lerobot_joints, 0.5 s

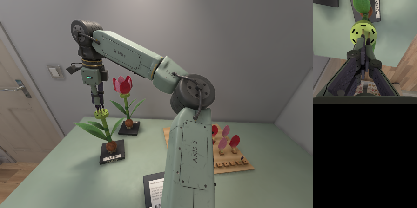R joints 6 119 -71 80 -61 102 -25, 596 363 345, -2 16 -99, -94 -34 -4, 0. Torso joints 618. Base. Head 14 31. Camera 243 21 591, 83 21 -52, 24 -97 0
{"j1.pos": 6.3, "j2.pos": 119.0, "j3.pos": -70.9, "j4.pos": 80.3, "j5.pos": -60.6, "j6.pos": 102.3, "j7.pos": -25.2, "grip.pos": 0, "t1.pos": 618.4, "forward.pos": 0.0, "left.pos": 0.0, "turn_left.pos": 0.0, "pan.pos": 14.0, "tilt.pos": 31.4}

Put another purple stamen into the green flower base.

{"j1.pos": 7.1, "j2.pos": 121.1, "j3.pos": -69.2, "j4.pos": 77.4, "j5.pos": -59.1, "j6.pos": 105.1, "j7.pos": -25.7, "grip.pos": 0, "t1.pos": 618.0, "forward.pos": -0.1, "left.pos": -0.1, "turn_left.pos": 0.0, "pan.pos": 13.8, "tilt.pos": 31.5}
